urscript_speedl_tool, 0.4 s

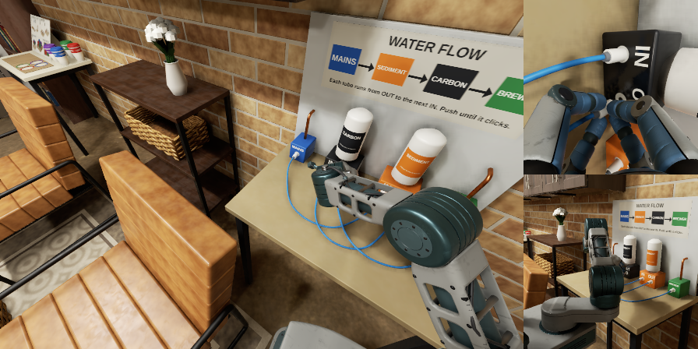R 305 599 562, 44 67 60, 85 -53 -4, 12, tips 0 -21 156, 7 0 157, 0 10 158, -20 0 156. Base. Camera 656, 0 72 70, 100 0 0

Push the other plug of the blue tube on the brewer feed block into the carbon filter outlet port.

speedl(in_tool([0.008, 0.011, 0.015, 0.00, 0.00, 0.00]), a=5)
rq_move(255)
set_thumb([0.000, 0.000, 0.000])
set_index([0.000, 0.000, 0.000])
set_middle([0.000, 0.000, 0.000])
set_ring([0.000, 0.000, 0.000])
set_base([0.000, 0.000, 0.000])
